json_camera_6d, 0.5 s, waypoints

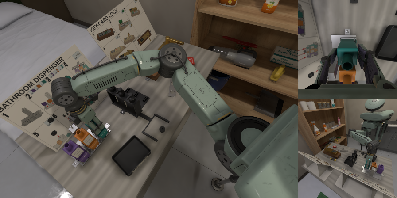R -242 113 706, 9 55 83, 84 41 -36, 58. Base. Camera 1509, -9 -55 -83
{"arm": {"position": [-0.242, 0.113, 0.706], "rotation": [0.541, -0.726, 0.425, 0.837, 0.413, -0.359], "gripper": 0.058}, "base": [0.000, 0.000, 0.000]}

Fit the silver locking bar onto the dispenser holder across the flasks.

{"arm": {"position": [-0.243, 0.066, 0.641], "rotation": [0.540, -0.727, 0.425, 0.837, 0.411, -0.360], "gripper": 0.058}, "base": [0.000, 0.000, 0.000]}
